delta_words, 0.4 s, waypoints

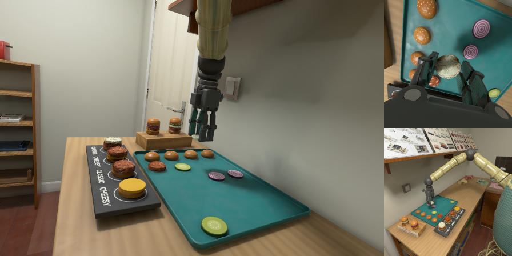R 51 154 666, 0 100 1, 50 1 -86, 53. Base. Camera 285, 3 21 98, 99 -14 0

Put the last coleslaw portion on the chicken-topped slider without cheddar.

R left 116 up 3 near 91 tipnear 1 cw 1 close 4 B500500500
